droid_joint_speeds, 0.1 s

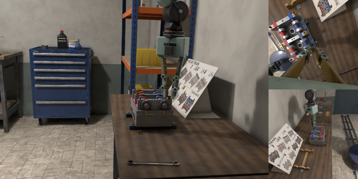R joints 83 50 94 0 37 -49, 132 -834 170, 0 0 -100, -55 -84 0, 20. Torso joints 224. Base. Camera -879 -543 427, 96 -13 -23, -12 -99 3

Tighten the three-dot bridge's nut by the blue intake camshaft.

[0.00, 0.00, 0.01, 0.00, -0.01, -1.58, 0.89, 0.000, 0.000, 0.000, 0.00]
